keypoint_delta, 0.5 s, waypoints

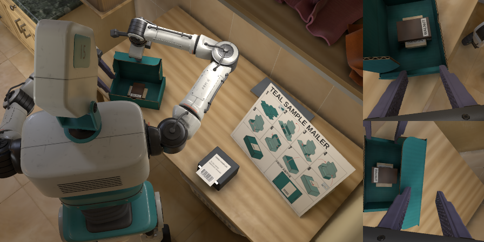R -137 1194 987, -6 92 40, 22 -38 90, 48. L -279 1356 947, 42 90 -8, -18 0 -98, 62. Base. Camera 1430, 2 87 49, 100 -2 0

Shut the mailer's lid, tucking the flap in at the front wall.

R490550460499502496501498504 L500506499497500497498500506 B500500500
